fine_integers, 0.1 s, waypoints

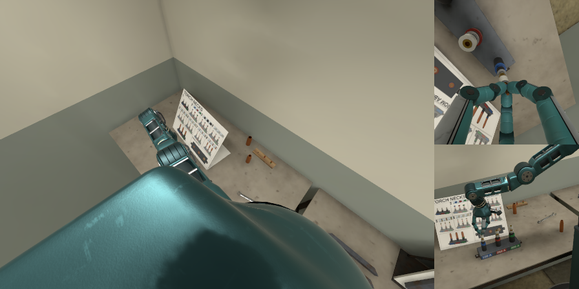R 142 539 157, -12 20 -97, -50 83 23, 2, tips 0 -9 151, 8 5 152, -8 5 152. Base. Camera 75 52 867, 34 40 -85, 76 -65 0
14152,53895,15661,8177,-29506,-3437,234,0,-928,15150,836,483,15171,-820,473,15212,0,0,0

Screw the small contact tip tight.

14063,53981,15635,-3077,-31328,-3604,0,0,-266,14816,-53,-54,14656,191,-175,14596,17,-1,-3
